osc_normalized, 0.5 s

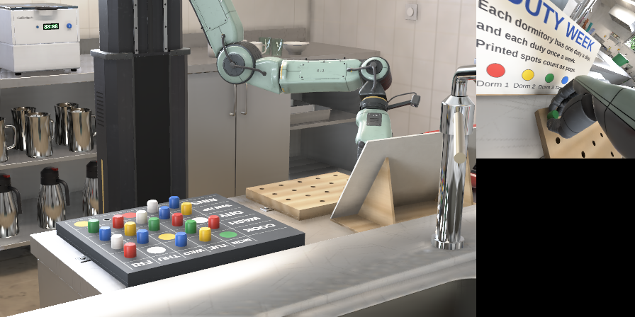R 582 240 21, 0 0 -100, 70 -71 0, 15, tips 19 39 148, 31 73 150, 8 73 149, -13 49 79. Camera 1855 -1032 511, -80 55 -24, 57 82 1

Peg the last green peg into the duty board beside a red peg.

[0.000, 0.001, 0.067, 0.000, 0.000, 0.000, 1.00, 0.007, 0.039, -0.013, -0.002, -0.016, -0.004, -0.001, -0.021, -0.006, 0.000, 0.000, -0.033]
